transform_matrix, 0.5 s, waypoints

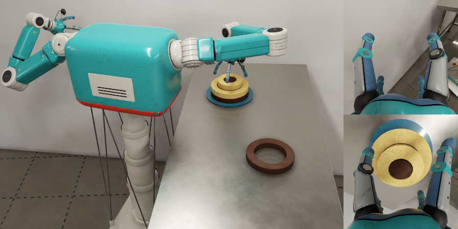R 343 -362 122, -1 0 -100, -8 100 0, 126, tips 0 -73 123, 92 0 112, 0 72 123, -92 0 112. L 293 450 289, 79 -28 -55, -14 -95 29, 126, tips 0 73 123, 73 0 123, 0 -73 123, -73 0 123. Base. Camera -1158 -690 962, 75 33 -57, 35 -93 -7
right matrix: -0.997 -0.077 -0.006 0.343 -0.077 0.997 0.002 -0.362 0.006 0.003 -1.000 0.122; gripper: 0.126; thumb: 0.000 -0.073 0.123; index: 0.092 0.000 0.112; middle: 0.000 0.072 0.123; ring: -0.092 0.000 0.112
left matrix: 0.601 -0.142 0.786 0.293 0.149 -0.947 -0.284 0.450 0.785 0.288 -0.548 0.289; gripper: 0.126; thumb: 0.000 0.073 0.123; index: 0.073 0.000 0.123; middle: 0.000 -0.073 0.123; ring: -0.073 0.000 0.123
base: 0.000 0.000 0.000

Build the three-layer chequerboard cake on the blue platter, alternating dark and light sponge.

right matrix: -0.997 -0.077 -0.007 0.345 -0.077 0.997 0.002 -0.362 0.007 0.003 -1.000 0.125; index: 0.096 0.000 0.108; middle: 0.000 0.073 0.123; ring: -0.096 0.000 0.108
left matrix: 0.602 -0.145 0.785 0.293 0.147 -0.947 -0.287 0.450 0.785 0.288 -0.548 0.289
base: -0.002 0.000 -0.005
